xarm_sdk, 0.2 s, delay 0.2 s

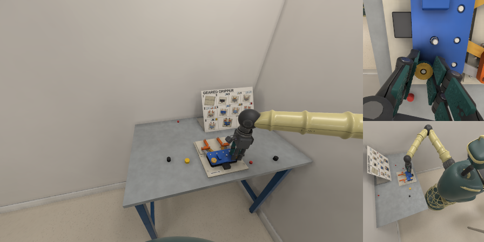R 582 -272 59, 0 0 -100, 100 -4 0, 24. Base. Camera 138 2 576, 82 3 -57, 4 -100 0
arm.set_servo_cartesian([582.2, -271.6, 59.0, 179.9, 0.1, 87.9])
arm.set_gripper_position(182)
base.move(0.0, 0.0, 0.0)

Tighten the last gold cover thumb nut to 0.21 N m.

arm.set_servo_cartesian([582.5, -272.1, 58.5, 179.9, -0.1, 41.2])
arm.set_gripper_position(3)
base.move(0.1, 0.0, 0.0)
